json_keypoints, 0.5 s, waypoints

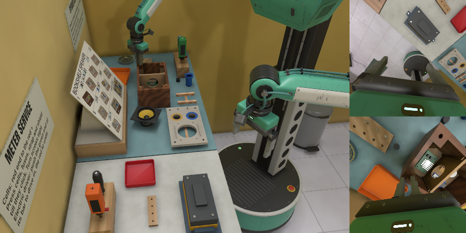R 404 -606 139, 0 0 -100, -25 97 0, 16. L 550 289 334, 0 0 -100, 0 -100 0, 110. Base. Camera 1097 652 963, -45 -61 -65, -80 60 -1
{"right": {"points": [404.2, -605.5, 258.8, 408.5, -623.3, 138.8, 399.7, -588.4, 138.7]}, "left": {"points": [550.6, 289.1, 453.8, 550.3, 224.1, 333.8, 550.2, 354.1, 333.7]}, "base": [0.0, 0.0, 0.000]}

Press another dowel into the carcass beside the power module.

{"right": {"points": [404.0, -605.9, 254.2, 406.4, -616.0, 134.3, 401.5, -596.6, 134.2]}, "left": {"points": [550.2, 289.5, 453.5, 550.1, 224.4, 333.6, 550.0, 354.4, 333.5]}, "base": [0.0, -0.1, 0.000]}
